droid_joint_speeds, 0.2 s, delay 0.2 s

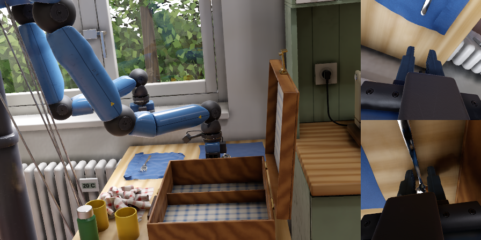R joints -1 17 73 -2 -91 31, 530 -214 13, -3 -4 -100, -50 -87 5, 24. L joints -5 2 105 0 -108 -103, 444 185 91, 0 0 -100, -95 31 0, 24. Torso joints 770. Base. Camera -185 -1514 659, 41 87 -28, 89 -45 -10

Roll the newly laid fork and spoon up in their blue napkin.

[0.00, 0.00, 0.00, 0.00, 0.00, 0.00, 0.90, 0.00, 0.00, 0.00, 0.00, 0.00, 0.00, 0.75, 0.000, 0.000, 0.000, 0.00]
